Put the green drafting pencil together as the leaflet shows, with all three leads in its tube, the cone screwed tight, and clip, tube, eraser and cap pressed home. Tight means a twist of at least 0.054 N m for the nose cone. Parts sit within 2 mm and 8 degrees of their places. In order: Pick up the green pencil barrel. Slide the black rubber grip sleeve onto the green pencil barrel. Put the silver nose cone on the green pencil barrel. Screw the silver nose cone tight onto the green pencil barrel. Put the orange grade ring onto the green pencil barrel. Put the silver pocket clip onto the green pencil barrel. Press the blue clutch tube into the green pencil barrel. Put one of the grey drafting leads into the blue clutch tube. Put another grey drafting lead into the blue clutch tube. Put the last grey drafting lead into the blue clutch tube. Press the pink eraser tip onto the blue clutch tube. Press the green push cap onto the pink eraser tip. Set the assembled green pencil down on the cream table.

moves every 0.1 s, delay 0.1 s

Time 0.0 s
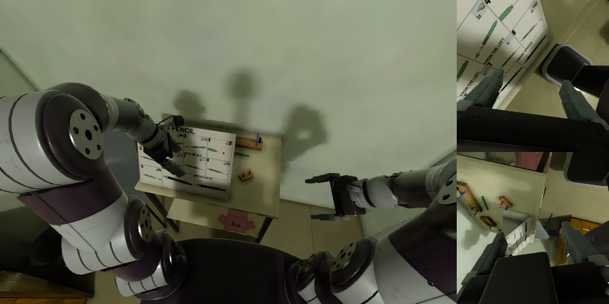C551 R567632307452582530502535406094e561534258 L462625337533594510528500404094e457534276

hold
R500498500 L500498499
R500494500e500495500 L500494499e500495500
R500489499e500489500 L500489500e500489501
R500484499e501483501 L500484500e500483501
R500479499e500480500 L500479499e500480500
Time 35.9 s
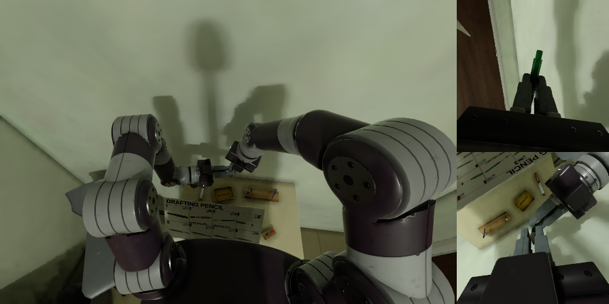C551 R508636338474594522412467536011e544541274 L506653347595522524482474595012e452574318

R503500504500500499500
R504501509499500499500
R504502510499500498500
R504502509
R502502504
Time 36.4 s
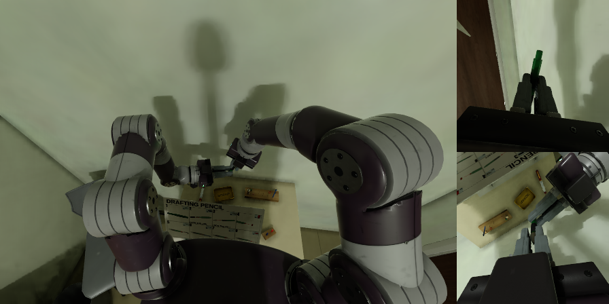C551 R509637342476595520412470536011e543542278 L506653347595522524482474595012e452574318

R500502501
R500502499
R500502499
R500502499
hold
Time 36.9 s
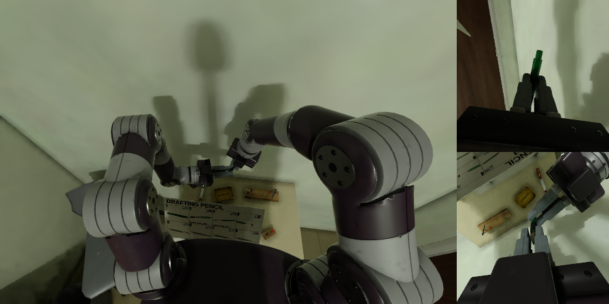C551 R509638343476595521412470536011e543543279 L506653347594522524482474595012e452574318

hold
R500501499
R500502499499503500500
R500501500496515503500
R500499500492529506500
R500499500489542509500
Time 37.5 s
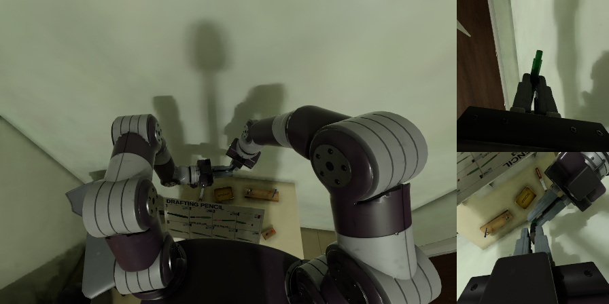C551 R509639343476595520419469550011e542543280 L506653347594522524482474595012e452574318

R499499500487550512500
R500499500486554513500
R500499501485555512500
R501499501485555512500
R501499501486555513500
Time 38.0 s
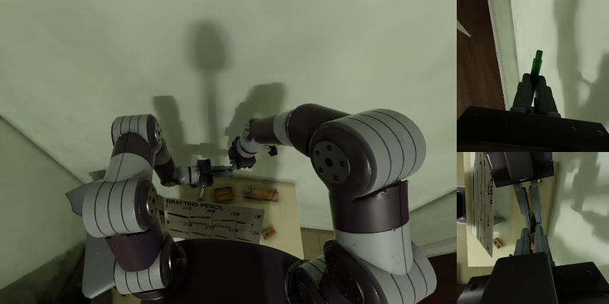C551 R508639344474595519502481598011e543543281 L506653347594522524482474595012e452574318

R501499501486554513500
R502499500485554513500
R502500500485555512500
R502500500485555512500
R502500499485554513500
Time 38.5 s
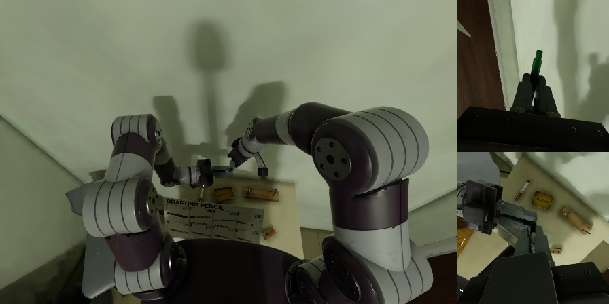C551 R509639345472594521586515549011e543542281 L506653347594522524482474595012e452574318

R502500499486554513500
R503500499485555513500
R502500498485555513500
R502500498485554512500
R502500498485554512500
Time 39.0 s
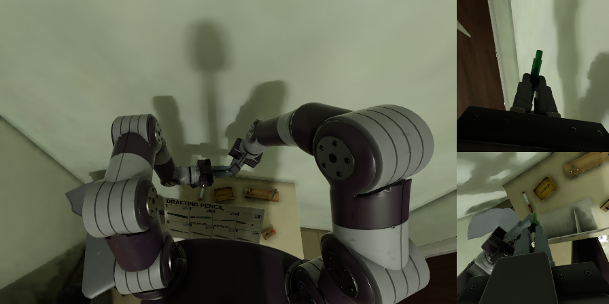C551 R510639345472593524578537448011e543541281 L506653347594522524482474595012e452574318

R501500498486555513500
R501500497486555513500
R501500497485555513500
R500500497485555513500
R500499497486555513500
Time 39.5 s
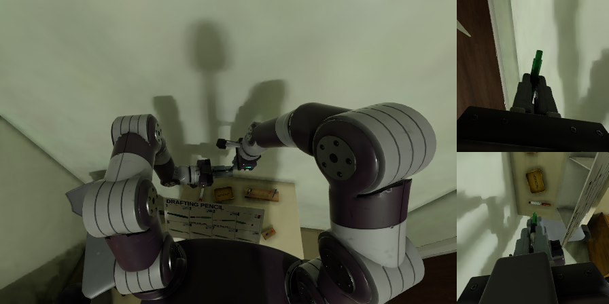C551 R510639344475594525486522403011e543540280 L506653347594522524482474595012e452574318

R499499498486554512500
R499499498488547511500
R499499498491537509500
R500499499495521505500
hold
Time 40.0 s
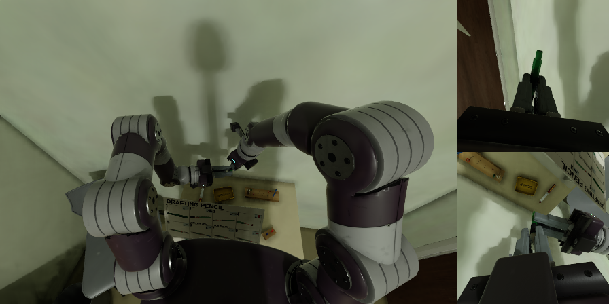C551 R510639343477594524417494444011e542540280 L506653347595522524482474595012e452574318

R501499499500501500500
hold
hold
R500499499500500500509
hold
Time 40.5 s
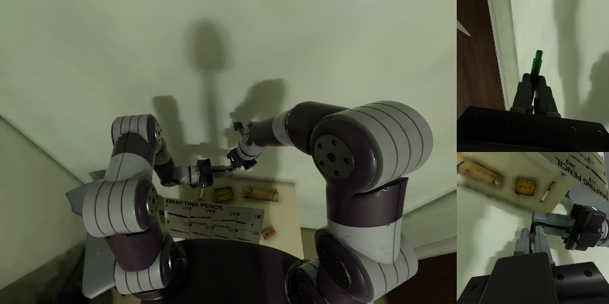C551 R510639343477595523416493447020e542540281 L506653347595522524482474595012e452574318

R501500499
hold
R501499499501498500500
R500498500503485498500
R499498500506471496500
R499498500510459493500
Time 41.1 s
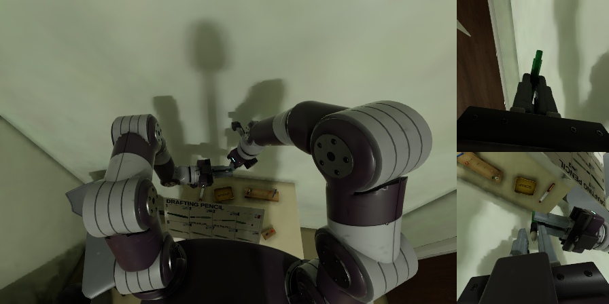C551 R509639344475594522429498430020e542541281 L506653347595522524482474595012e452574318

R500498500513451490500
R501499499514448488500
R501500499515447488500
R500499499515447488500
R500499499514448488500
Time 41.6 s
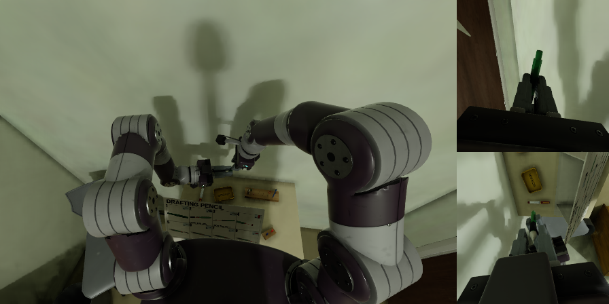C551 R509639344474594523517528405020e543541281 L506653347595522524482474595012e452574318

R501499498514448488500
R501499498514447488500
R501499499514447488500
R500500499514447488500
R500499499514448488500
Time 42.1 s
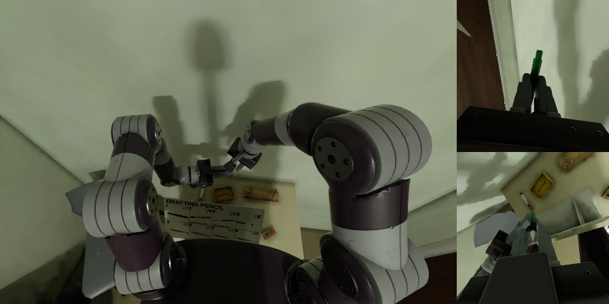C551 R509639344474594522591532472020e543542281 L506653347595522524482474595012e452574318

R501499498514448488500
R501499499515447488500
R501500499515447488500
R500499499514448488500
R500499498514448487500
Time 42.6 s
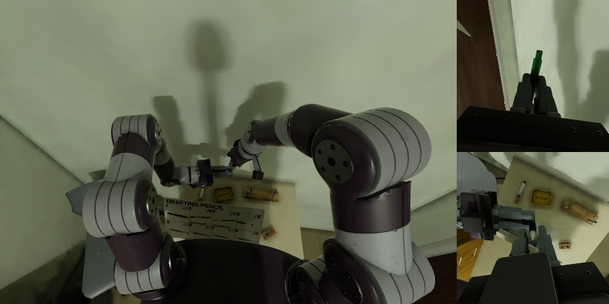C551 R509639344474594522575505566020e543542280 L506653347595522524482474595012e452574318

R501499499515448488500
R501499499515448488500e500499500
R501499499514448488500
R500500498514447488500
R500500499514447488500
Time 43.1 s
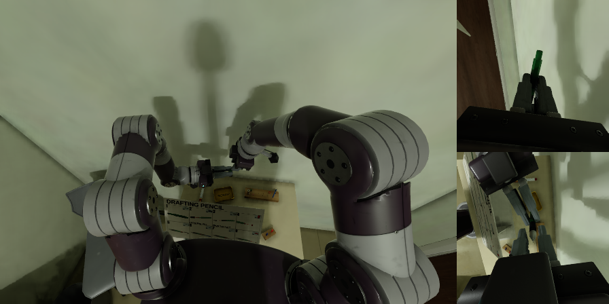C551 R509640344474594522485474595020e543543280 L506654347595522524482474595012e452575318

R501498499515448488500
R501499498515448488500
R501499498514449488500
R500499499512455490500
R500499499510464492500
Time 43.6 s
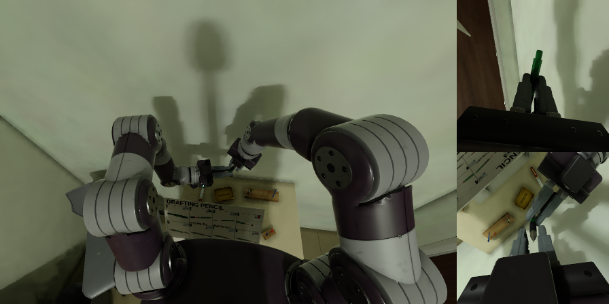C551 R509639344474594522412468535020e543544279 L506654347595522524482474595012e452575318

R501499499506479495500
R501499499502493498489
hold
hold
hold
R500500498500503501497
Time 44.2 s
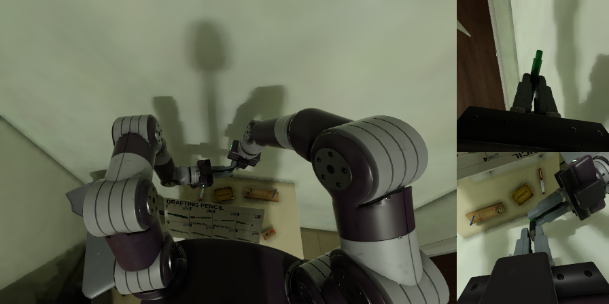C551 R509639344475594522406471516011e543544279 L506654347595522524482474595012e452575318

R500500498497514504500
R501499499492528507500
R501499499488541509500
R500499499487549511500
R500500499486553512500
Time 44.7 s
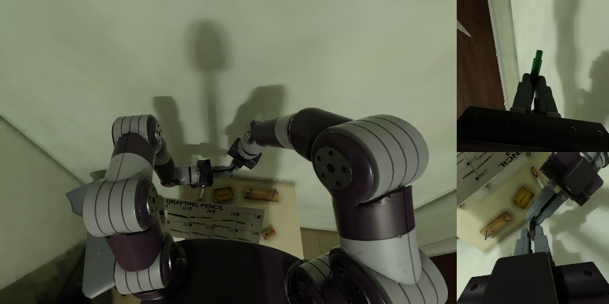C551 R509639344474594522428466561011e543544279 L506654347595522524482474595012e452575318

R500499499486553513500
R501499499486553512500
R501500499486553512500
R500500499486553513500
R500499499485554513500
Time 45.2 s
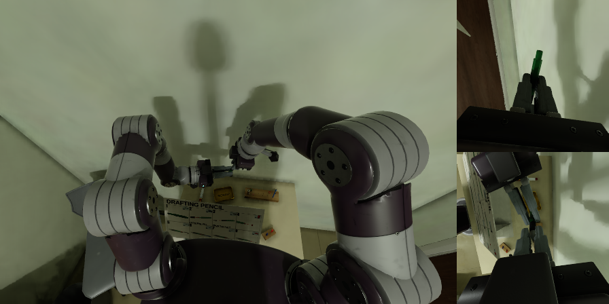C551 R509640344474594522520483596011e543543280 L506654347594522524482474595012e452575318

R500499499485553512500
R500500499486553512500
R500500499486553512500
R500499499486553513500
R501499499486553513500
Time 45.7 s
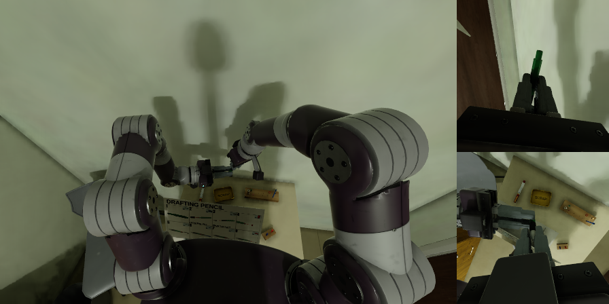C551 R509640344475594522592517535011e543542280 L506654347594522524482474595012e452575318

R501500499486554513500
R501500499486553512500
R500499499486553512500
R500499499486553513500
R500499499486553513500
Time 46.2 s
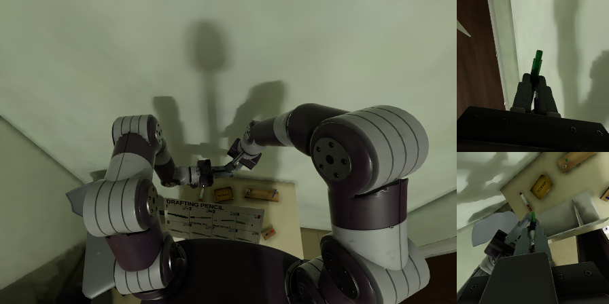C551 R509640344475594522571534438011e543542281 L506654347594522524482474595012e452575318

R501500499486553512500
R501500499486553512500
R500499499486554513500
R500499499486554513500
R500500499486553512500
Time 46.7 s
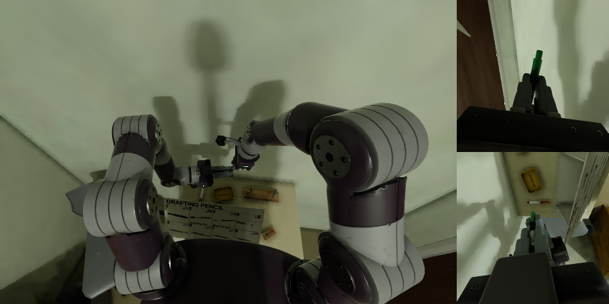C551 R509640344474594522478517404011e542541281 L506654347594522524482474595012e452575318

R501500499486552512500
R501500499488546511500
R501499499491536508500
R500499498495520504500
R500500498498507502500
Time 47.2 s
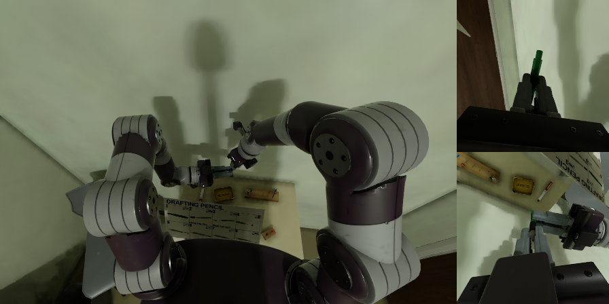C551 R509640344474594522414489450011e542541281 L506654347594522524482474595012e452575318

hold
hold
R501499499500500500509
hold
hold
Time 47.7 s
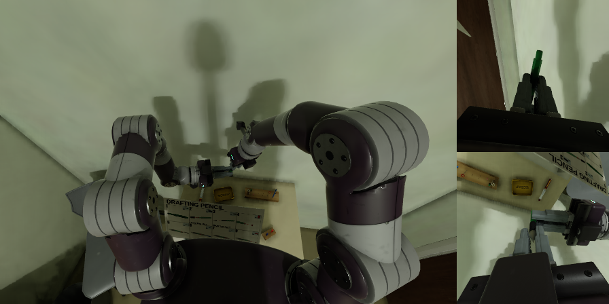C551 R509640344474594522413487452020e542541282 L506654347595522524482474595012e452575318

hold
R500499499501497499500
R500499499504485496500
R500499499508472493500
R501499499511459491500
R501499498513451489500
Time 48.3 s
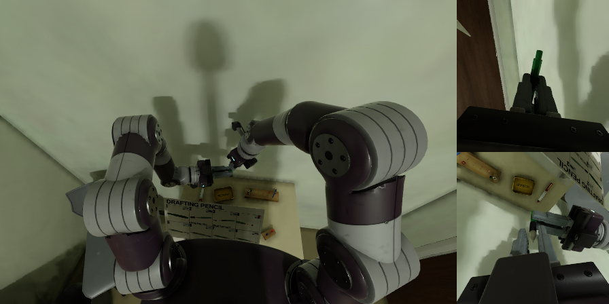C551 R509640344475594522430498429020e542541282 L506654347595522524482474595012e452575318

R501499499515448488500
R500500499515447488500
R500500498514446488500
R501499499514446488500
R501499499514447488500
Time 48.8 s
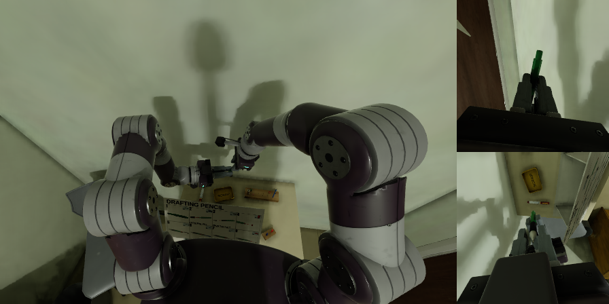C551 R509640344474594522522528407020e543542281 L506654347595522524482474595012e452575318

R501499499515447488500
R501499499515447488500
R501499499515447487500
R500499498514447487500
R500499498514447488500
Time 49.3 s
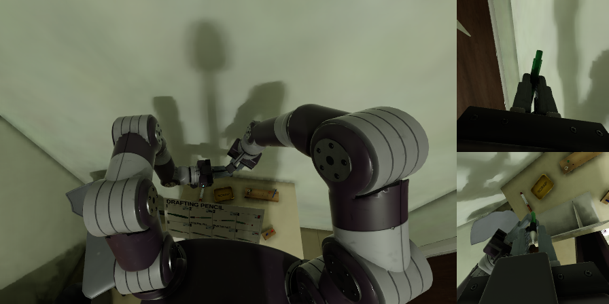C551 R509640344474594523593531478020e543542280 L506654347595522524482474595012e452575318

R500499499514447488500
R501499499515446488500
R501500499515447488500
R501499499514447487500
R500499498514447487500
